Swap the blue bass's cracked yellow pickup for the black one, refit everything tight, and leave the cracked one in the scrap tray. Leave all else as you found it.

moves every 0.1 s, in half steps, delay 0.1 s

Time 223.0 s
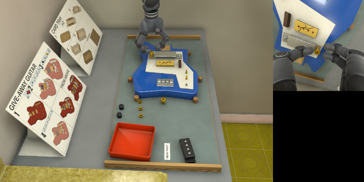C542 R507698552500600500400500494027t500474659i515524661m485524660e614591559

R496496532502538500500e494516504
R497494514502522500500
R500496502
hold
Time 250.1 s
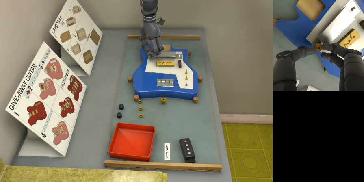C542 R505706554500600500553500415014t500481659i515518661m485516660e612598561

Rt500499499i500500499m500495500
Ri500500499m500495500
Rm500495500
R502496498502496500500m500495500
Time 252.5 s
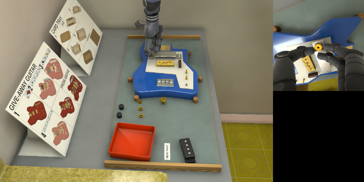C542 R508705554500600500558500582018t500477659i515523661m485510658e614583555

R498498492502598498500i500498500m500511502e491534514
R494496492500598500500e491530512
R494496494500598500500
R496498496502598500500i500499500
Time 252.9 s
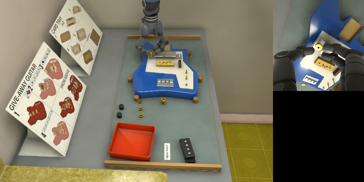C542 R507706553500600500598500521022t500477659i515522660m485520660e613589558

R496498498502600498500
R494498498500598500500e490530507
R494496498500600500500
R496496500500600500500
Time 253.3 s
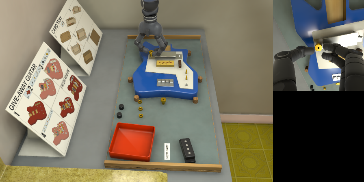C542 R506706553500600500586500449021t500477659i515521660m485520660e613595560

R496496502502598500500
R498498504502598498500e490526503
R498496502500600500500
R498498502500598500500
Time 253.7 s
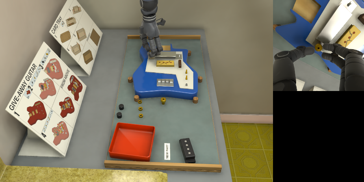C542 R505706555499600500519500402021t500477659i515521660m485520660e612601562

R502498504500598498500e492526504
R500496502502590500500t500506500i500495500m500496501
R502496500502562500500e494508500
R502496500500532500500i500495500m500495501
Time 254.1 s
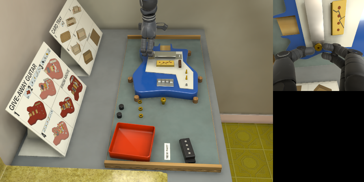C542 R505706556500600500464500407015t500481659i515518661m485517660e612604563

Rt500499500i500498500m500495500
R502498496500502500500t500498499i500499499m500494500e494500496
Rm500494499
Rm500494499
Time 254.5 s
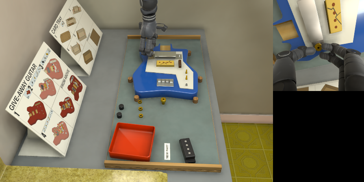C542 R505706555500600500462500408013t500479659i515517660m485511660e612603563

R502496498500498500500t500501500i500499500m500498500
R500496498500490500500t500504499i500497499m500499499e494492494
R500496498500474500500t500505500i500496500m500497500e493484490
R500496494500442500500t500502500i500499500m500499500
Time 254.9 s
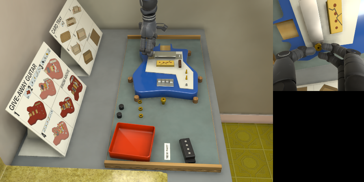C542 R505706555500600500476500403010t500481659i515517661m485508660e612600562

R502496492500416500500t500503498i500497498m500498499
R503498490500404502500t500505496i500495496m500498498
R502498492500402502500i500494496m500497498e497480490
R504496492500402500500t500506497i500493497m500497499e495476486
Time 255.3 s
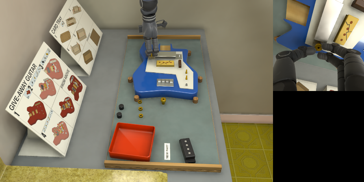C542 R505706554500600500538500407009t500481659i515518660m485506658e612596560

R506496492500402500500e495478486
R506496492500402500500e497480488
R508496494500402500500e497480488
R508496496498400500500e499478488
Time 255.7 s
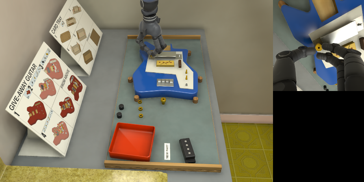C542 R506706553500600500590500457007t500482659i515518661m485504658e612590557

R508496496498398502500e499476486
R508496498500398502500
R508496500500398500500
R508496500500396500500
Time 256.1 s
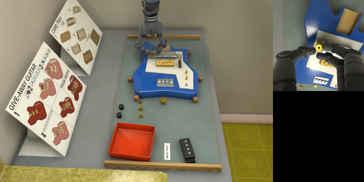C542 R507706553500600500595500532007t500482659i515518661m485504658e612583554

R508494500500396500500e495472480
R508492502500400500500e493470478
R506490504498404500500e493476480
R504492504498420500500e496496494
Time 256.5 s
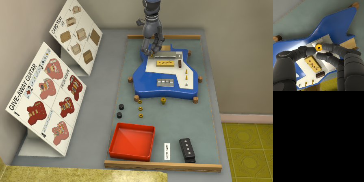C542 R508705554501600500539500592007t500482659i515518661m485504658e612576549

R502494502500448502500e499516510
R502498500500474502500
R502498498500490500500e494516506
hold
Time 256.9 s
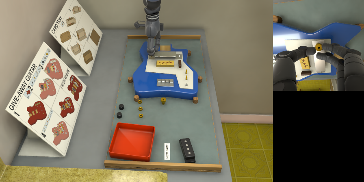C542 R508705555500600499521500598007t500482659i515518661m485504658e613578551

Ri500491496m500499500
hold
R500484498e496508504
R500466496t500507497i500490495e502510508
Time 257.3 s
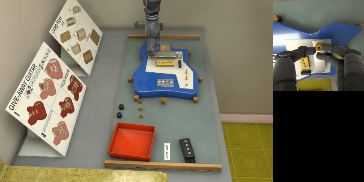C542 R508704555500600500521500598007t500482659i515518661m485503658e613578551

R499460478500504500500e503518514
R499468446500512500500e495526514
R499480420500518500500e486520503
R498492404502520498500
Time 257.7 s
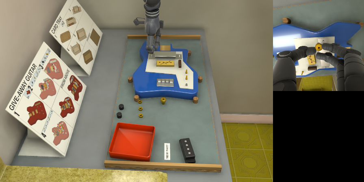C542 R508698545500600500529501596007t500482659i515518661m485503658e614581553

R496494398500520498500
R496496396500520500500
R498498398500520500500
R498498398500520500500
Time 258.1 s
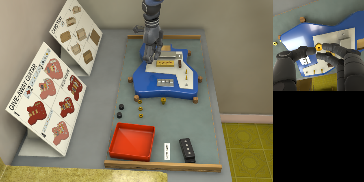C542 R506698523500600501543499590007t500482659i515518661m485503658e609581549

R496498400498522500500
R496496398498522500500e465504474
R496496398498520500500e462500468
R498496398500520500500
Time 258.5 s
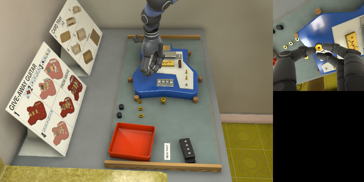C542 R505697501500600500557500582007t500482659i515518661m485503658e601580543

R498498400500520500500e460498462
R496498398498520500500e460494456
R496498400498520500500
R498504400500520500500
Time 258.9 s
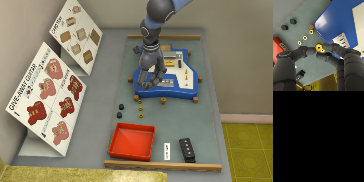C542 R504698477500600500571500571007t500482659i515518661m485503658e593579534

R499524418500516500500
R499548450500510500500
R501562478498506500500
R500558492e479554515
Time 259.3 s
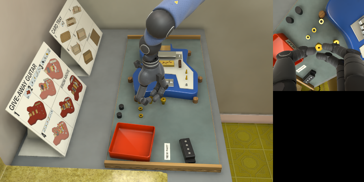C542 R503707467500600500576500565007t500482659i515518661m485503658e585585530

R502548498
R502536498
R502522496
hold
